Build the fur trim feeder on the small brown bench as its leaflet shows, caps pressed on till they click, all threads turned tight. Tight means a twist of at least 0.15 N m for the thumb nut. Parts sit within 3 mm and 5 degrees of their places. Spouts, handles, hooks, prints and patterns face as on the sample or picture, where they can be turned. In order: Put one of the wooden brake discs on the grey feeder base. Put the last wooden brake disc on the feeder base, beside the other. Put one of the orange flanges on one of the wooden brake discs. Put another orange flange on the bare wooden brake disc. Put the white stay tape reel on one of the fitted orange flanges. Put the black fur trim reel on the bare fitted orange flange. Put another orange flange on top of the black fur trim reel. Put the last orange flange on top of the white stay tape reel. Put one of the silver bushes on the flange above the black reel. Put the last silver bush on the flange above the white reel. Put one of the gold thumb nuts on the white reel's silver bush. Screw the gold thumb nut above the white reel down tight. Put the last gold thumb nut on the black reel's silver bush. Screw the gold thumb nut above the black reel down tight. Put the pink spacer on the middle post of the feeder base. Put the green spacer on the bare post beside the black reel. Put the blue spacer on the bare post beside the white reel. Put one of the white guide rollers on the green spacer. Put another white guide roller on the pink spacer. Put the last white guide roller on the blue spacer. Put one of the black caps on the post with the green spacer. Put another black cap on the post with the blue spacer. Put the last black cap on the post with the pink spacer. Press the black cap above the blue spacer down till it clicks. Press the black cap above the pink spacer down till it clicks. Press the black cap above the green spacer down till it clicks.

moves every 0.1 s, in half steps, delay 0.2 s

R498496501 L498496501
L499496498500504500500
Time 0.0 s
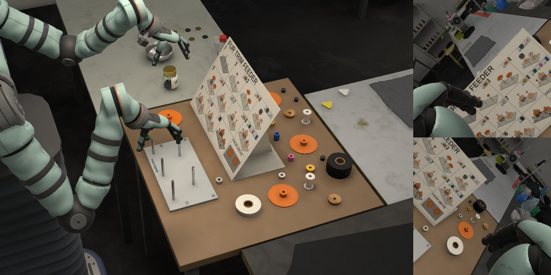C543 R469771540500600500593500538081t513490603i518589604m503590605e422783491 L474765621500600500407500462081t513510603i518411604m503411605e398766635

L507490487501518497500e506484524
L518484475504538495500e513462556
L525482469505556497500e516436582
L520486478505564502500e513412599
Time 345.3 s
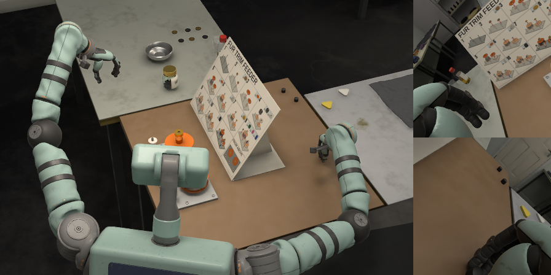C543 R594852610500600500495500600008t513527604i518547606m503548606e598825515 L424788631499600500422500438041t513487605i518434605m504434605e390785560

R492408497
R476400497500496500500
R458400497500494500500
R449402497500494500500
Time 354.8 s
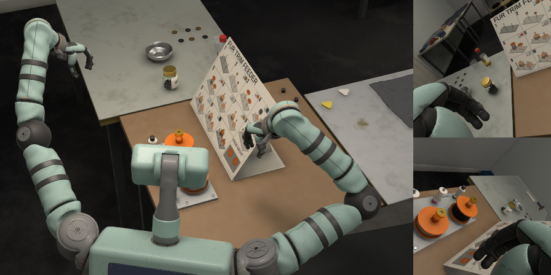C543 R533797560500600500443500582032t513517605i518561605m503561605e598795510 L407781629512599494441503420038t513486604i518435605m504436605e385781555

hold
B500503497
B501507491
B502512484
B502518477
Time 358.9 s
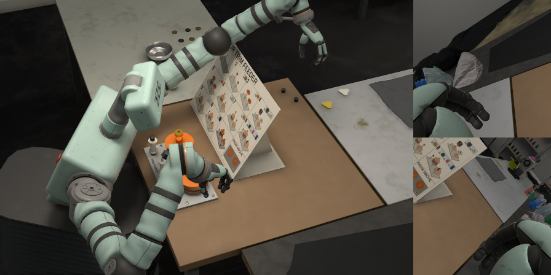C543 R505797522500600500585500553032t513517605i518561605m503561605e452795459 L580781644494599488423503563038t513486604i518435605m504436605e507781670

hold
hold
hold
hold
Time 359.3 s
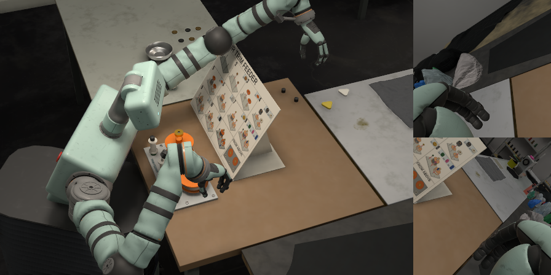C543 R504796522500600500585500553032t513517605i518561605m503561605e452795459 L580781644494599488423503564038t513486604i518435605m504436605e508781670

hold
hold
L496494500
L495484503
L493474508
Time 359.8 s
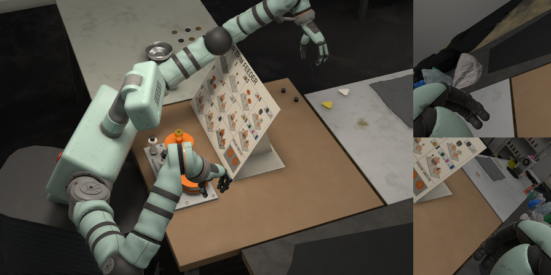C543 R504797522500600500585500553032t513517605i518561605m503561605e452795459 L580781644494599488423503564038t513486604i518435605m504436605e508781670

L486478530498498501500
L480490553498496501500
L477504577498494501500
L474516593496492502500
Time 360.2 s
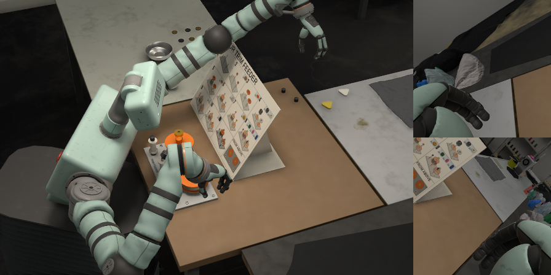C543 R504797522500600500585500553032t513517605i518561605m503561605e452795459 L579777648493599487422503563038t513486604i518435605m504436605e507778668

L474526597496490505500
L474530597496488505500
L475532594496486505500
L476536592496486505500
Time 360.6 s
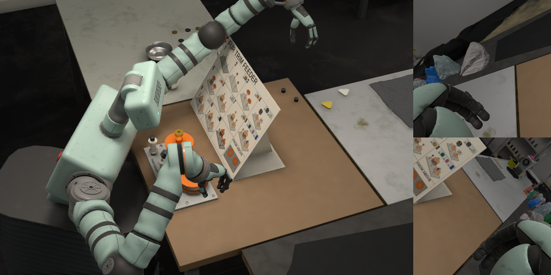C543 R504796522500600500585500553032t513517605i518561605m503561605e452795459 L574782669492598483418503557038t513486604i518435605m504436605e503782679

L481548584496486505500
L486560577493486504500
L495574559492488502500
L502586539494490501500
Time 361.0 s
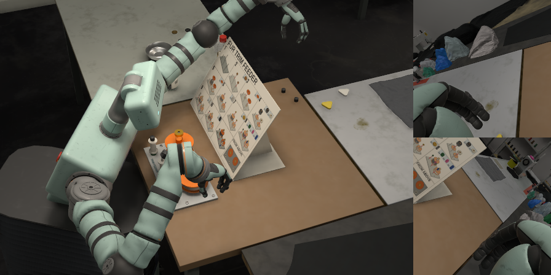C543 R504796522500600500585500553032t513517605i518561605m503561605e452795459 L570792688491597478412503548038t513486604i518435605m504436605e497787689

L510594515494490501500e476538535
L517594493491492500500
L521594480493492499500
L522594473495492498500
